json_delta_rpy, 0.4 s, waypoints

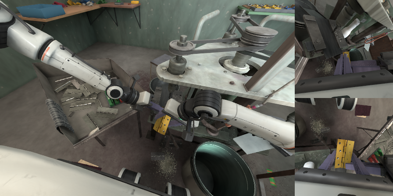R 416 11 630, 23 38 -90, 9 91 41, 63. L 461 30 646, 28 -70 -66, -24 -72 65, 1. Head 15 48. Camera 146 20 1080, 65 17 -74, 26 -97 0

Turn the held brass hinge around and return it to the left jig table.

{"right": {"position": {"x": -0.2, "y": 0.0, "z": -0.1}, "rotation": {"roll": -0.2, "pitch": 0.0, "yaw": -0.1}, "grip": 0.47}, "left": {"position": {"x": -1.0, "y": -0.2, "z": 1.0}, "grip": 0.13}}
